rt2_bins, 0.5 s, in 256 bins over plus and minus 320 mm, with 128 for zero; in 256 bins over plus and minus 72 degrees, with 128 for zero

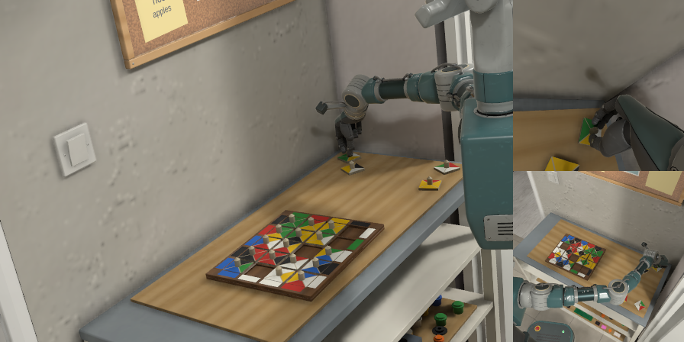R 470 -761 867, 0 0 -100, 49 -87 1, 16, tips 15 31 124, 23 62 125, 6 61 126, -10 40 66, -21 39 59. Base. Camera 43 1323 1691, 30 -88 -37, -95 -26 -16

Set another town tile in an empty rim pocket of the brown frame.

0 128 128 127 128 128 128 255 128 129 128 128 126 128 128 126 128 128 128 128 128 128 128 128 128 128
